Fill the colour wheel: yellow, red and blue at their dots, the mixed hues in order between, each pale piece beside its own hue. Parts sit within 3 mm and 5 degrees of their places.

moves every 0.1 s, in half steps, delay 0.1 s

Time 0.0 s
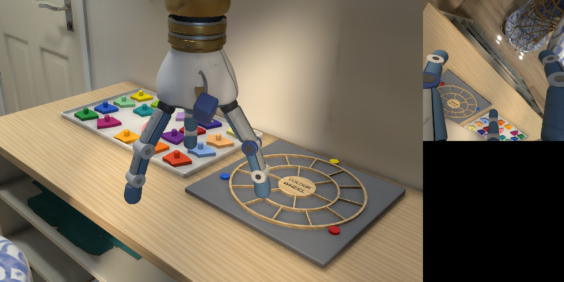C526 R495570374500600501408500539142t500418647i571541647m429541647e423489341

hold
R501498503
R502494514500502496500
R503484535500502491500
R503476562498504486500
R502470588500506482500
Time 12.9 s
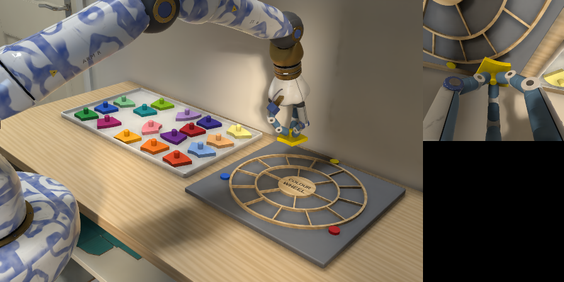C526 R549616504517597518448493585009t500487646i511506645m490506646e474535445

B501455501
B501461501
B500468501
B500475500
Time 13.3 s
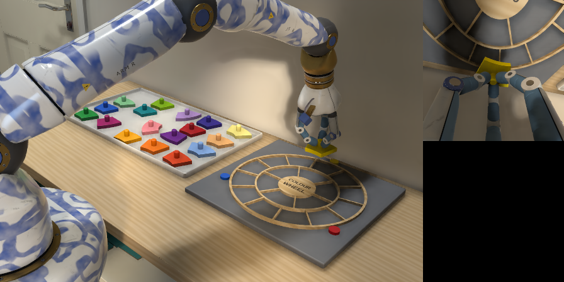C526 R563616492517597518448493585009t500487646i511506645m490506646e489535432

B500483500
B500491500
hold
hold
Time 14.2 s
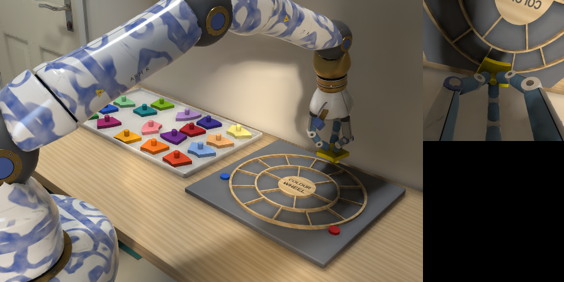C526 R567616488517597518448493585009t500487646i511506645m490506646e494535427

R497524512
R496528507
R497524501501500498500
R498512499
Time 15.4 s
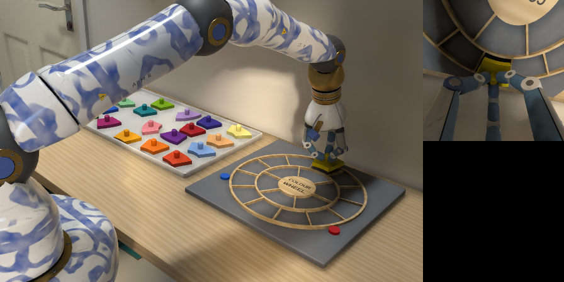C526 R566624490517597517447494585009t500487646i511506646m490506646e495539430

R498508499492500507500t500502499i498498499m502498499
R503508504488500510500t500499500i501500500m499500500
R503508504491500509500t500499500i501501500m499501500
R502504501496500505500t500498500i502501500m499501500
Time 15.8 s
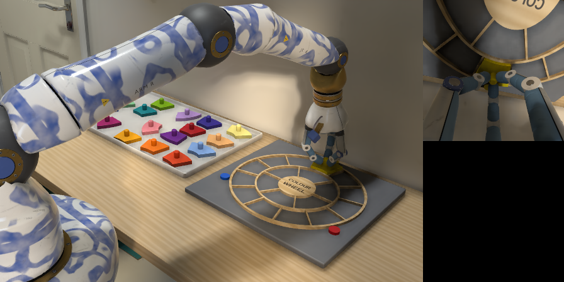C526 R566626490513598513448496585011t500486646i512506646m489506646e496546432

Rt500498500i502501500m498501500
Rt500497500i502501500m498501500
Rt500499500i502501500m496502500
Rt500499500i502501500
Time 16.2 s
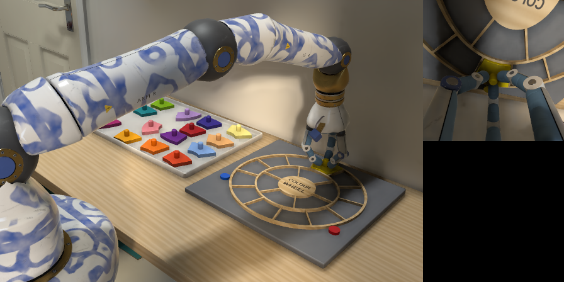C526 R566627490510599511448496585016t500483646i514508646m487507646e497550433

R500498500t500499500m497502500
R500488500i501501501
R497476501t500499501
R489458504
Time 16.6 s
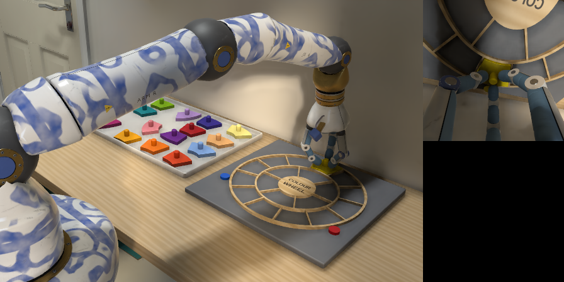C526 R566626490511599511448496585021t500482646i516509646m484509646e497550433

R477448511499500502500
R448458524496498505500
R419478538493498505500
R398492548493500505500
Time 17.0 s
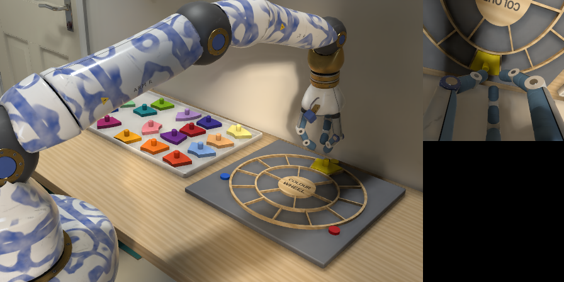C526 R560617493509599510448496585022t500481647i516509647m484509646e494543433

R388498552494500508500
R382500554492498507500
R386500555492498507500
R398500550494498508500
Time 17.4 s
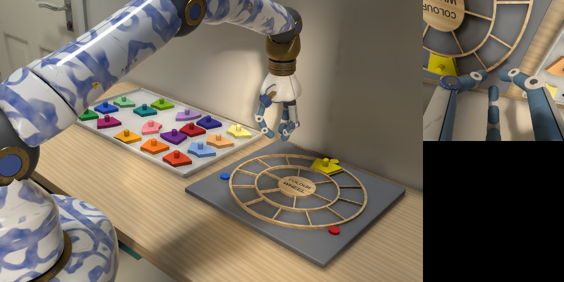C526 R536616503505600505447499585022t500481647i516509647m484509646e483534440

R414498540495498506500
R443498525496500505500
R471500513
R491502505
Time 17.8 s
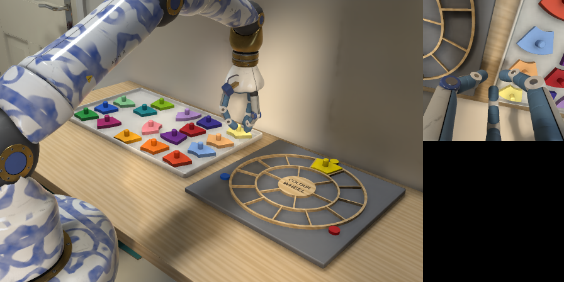C526 R518616512501600500446500584022t500481647i516509647m484509646e475533445

hold
hold
hold
hold
R500498500 B500506500
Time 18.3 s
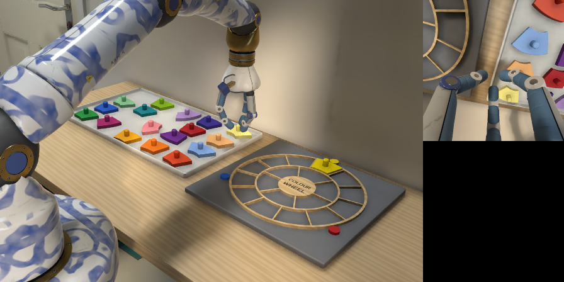C526 R516616513500600500447500585022t500481647i516509647m484509646e475533446

B500516500
B500528501
B500537501
B500543501
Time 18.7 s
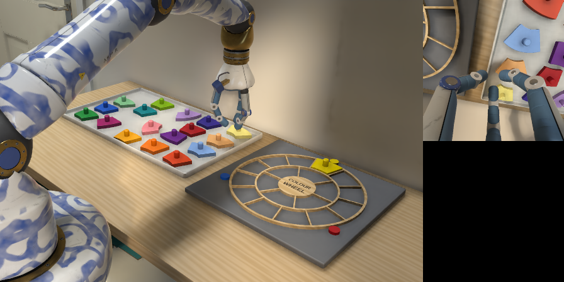C526 R512616517500600500446500584022t500481647i516509647m484509646e470533450

B500545501
B501546501
B501543501
B500538501
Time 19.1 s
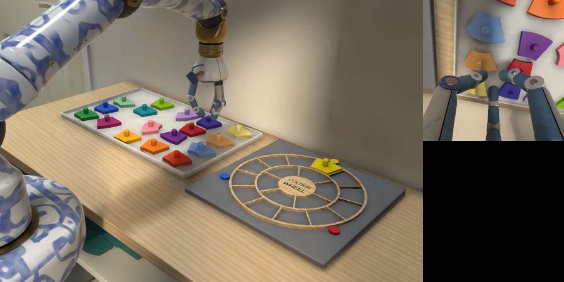C526 R497616531500600500446500584022t500481647i516509647m484509646e456533463

B500529501
B500519501
hold
hold
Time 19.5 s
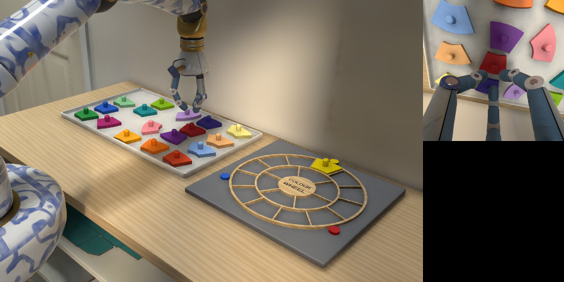C526 R487616540500600500446500584022t500481647i516509647m484509646e446533472

hold
hold
hold
R500514500
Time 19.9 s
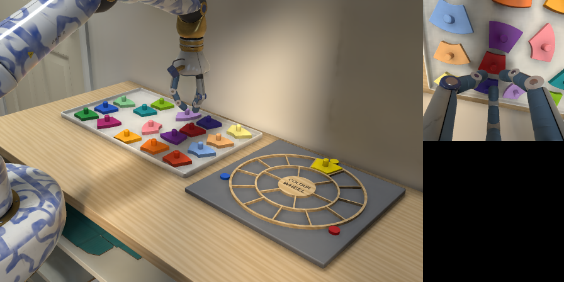C526 R487616540500600500446500584022t500481647i516509647m484509646e446533472

R500528500
R499534502
R498530499
R498518499
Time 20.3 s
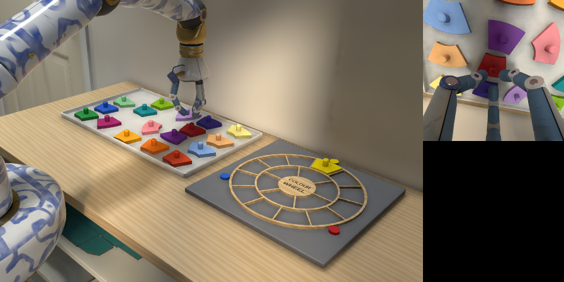C526 R487621540500600500446500584022t500481647i516509647m484509646e446535473

hold
R500500500
hold
hold
R501506498
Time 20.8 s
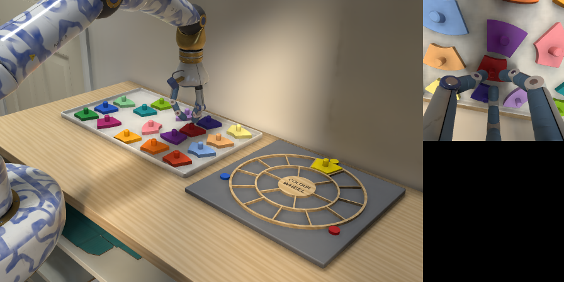C526 R486624540500600500446500584022t500481647i516509647m484509646e446536474

R501514498
R500520500
R500522500
R500520500
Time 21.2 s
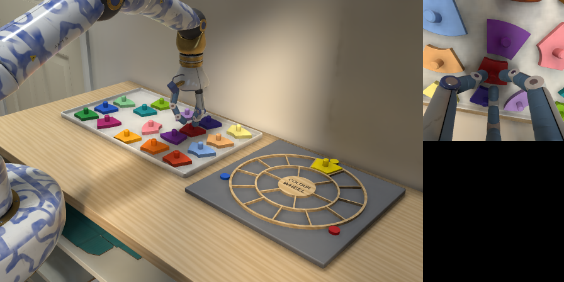C526 R486627540500600500446500584022t500481647i516509647m484509646e447537474

R500512500t500504500i497499500m502499500
R500504500t500506500i495498500m504498500
Ri495497500
Rm504498500
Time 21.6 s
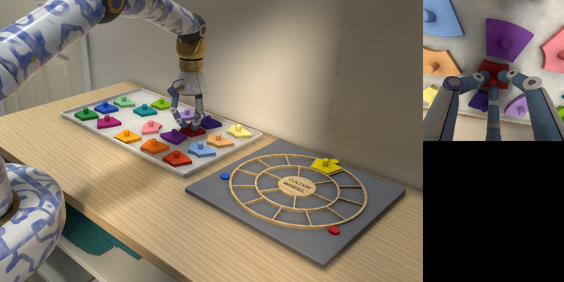C526 R486629540500600500446500584015t500485647i513508647m486508646e447538475

Rt500504498i496498498m503498498
Rt500507497i493496496m507496496
R500498500t500508496i490495494m509495495
R500488500i491495495
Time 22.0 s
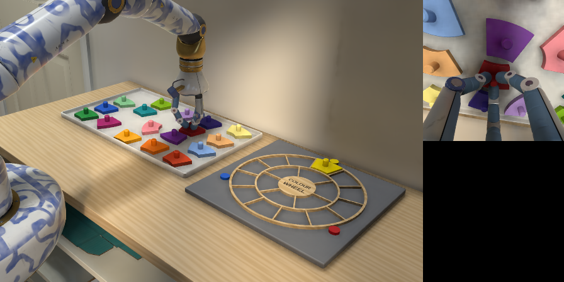C526 R487629540500600500446500584010t500488646i511506646m488507646e447538474

R501474498m509494495
R508452488500506500500t500507497i491494495
R517436475500516500500
R535448446501534498500t500508496
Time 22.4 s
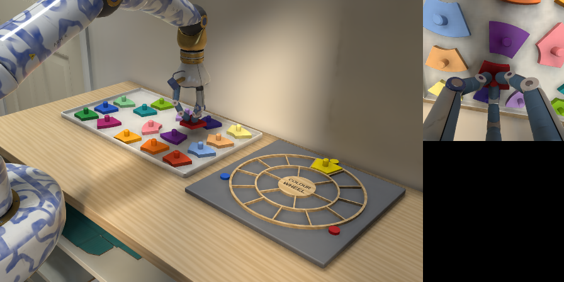C526 R488622538500600500449500586009t500488646i510506646m488507646e447535473

R554470417501550498500
R567488399501562498500
R573496391501568498500
R575498388502570496500
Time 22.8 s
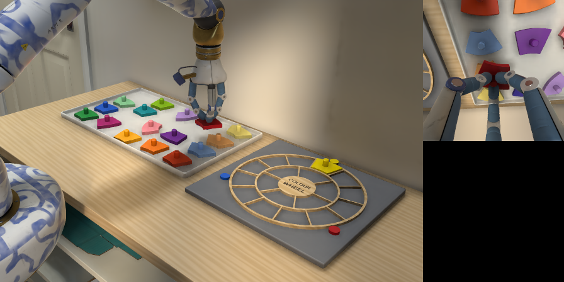C526 R500616520502600501486500599009t500489646i510506646m488507646e448524464

R575498388500568496500
R575500388499570497500
R574500389499570497500
R575498388499568497500
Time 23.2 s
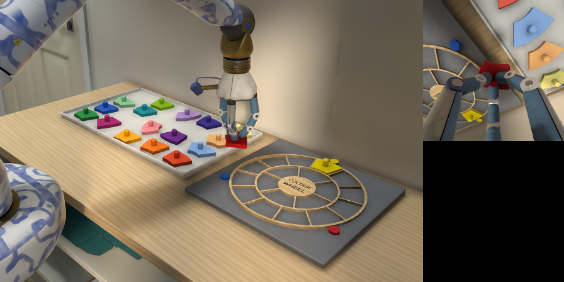C526 R517616496504600500538499592009t500489646i510506646m488507646e453519455

R575498388497568496500t500507496i491496495
R574500389497570496500
R576500390497570496500
R577500389497570496500t500508496i490494494m510494494
